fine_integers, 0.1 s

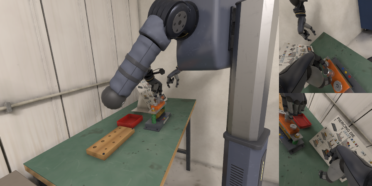R 431 -251 1014, -1 -4 -100, 76 65 -3, 25, tips 15 19 124, 15 75 125, 7 44 74, -10 41 66, -21 39 60. L 351 3 991, 0 -1 -100, -24 97 -1, 19, tips 15 -23 125, 16 -70 125, 7 -43 74, -10 -41 66, -22 -39 60. Base. Camera -240 598 1206, 78 -59 -21, -62 -78 -8
43054,-25107,101395,13069,28463,-587,2511,1501,1913,12420,1471,7488,12503,662,4362,7393,-962,4069,6591,-2130,3949,5950,35138,299,99125,3869,-31136,146,1901,1519,-2273,12467,1550,-7046,12550,662,-4302,7403,-1027,-4058,6585,-2166,-3858,5950,0,0,0

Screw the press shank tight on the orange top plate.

43088,-25094,101391,13071,28468,-598,2505,1510,1944,12502,1465,7468,12503,662,4365,7386,-963,4009,6516,-2107,3950,5953,35214,233,99123,3855,-31170,127,1935,1447,-2253,12468,1548,-6978,12541,658,-4326,7365,-1037,-4065,6532,-2104,-3887,5926,-2,3,4
